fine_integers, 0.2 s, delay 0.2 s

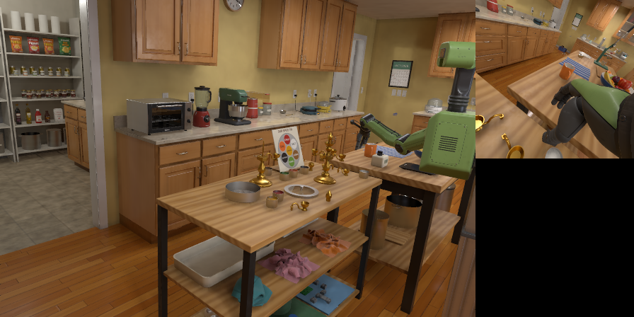R 593 -615 184, 20 -1 -98, 12 -99 3, 58, tips 15 10 125, 24 83 126, 6 83 125, -10 40 66. Base. Camera -97 1542 640, 58 -77 -26, -79 -61 5
59307,-61458,18367,30982,1884,3150,5833,1468,973,12484,2407,8289,12558,634,8322,12523,-1004,4033,6619,0,0,0

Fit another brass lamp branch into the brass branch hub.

59480,-56446,10290,31187,2103,3529,5855,1474,981,12486,2411,8290,12555,629,8374,12518,-1003,4040,6621,-15,0,-6
